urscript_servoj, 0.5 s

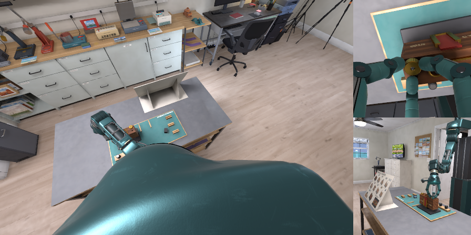R joints -29 27 81 17 -71 154, 510 272 141, 0 0 -100, -58 -81 0, 24, tips 0 -21 151, 17 10 151, -18 10 152. Torso joints 841. Base. Camera 92 -23 858, 46 -18 -87, -35 -94 0
servoj([-0.5037, 0.4654, 1.4148, 0.2972, -1.2464, 2.6930])
rq_move(213)
set_thumb([0.000, -0.021, 0.151])
set_index([0.017, 0.010, 0.151])
set_middle([-0.018, 0.010, 0.152])
set_torso([0.841])
set_base([0.000, 0.000, 0.0000])

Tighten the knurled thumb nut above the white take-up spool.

servoj([-0.4231, 0.6859, 1.0125, 0.7020, -1.6882, 1.6353])
rq_move(209)
set_index([0.018, 0.010, 0.151])
set_middle([-0.019, 0.010, 0.152])
set_base([0.000, 0.000, -0.0001])
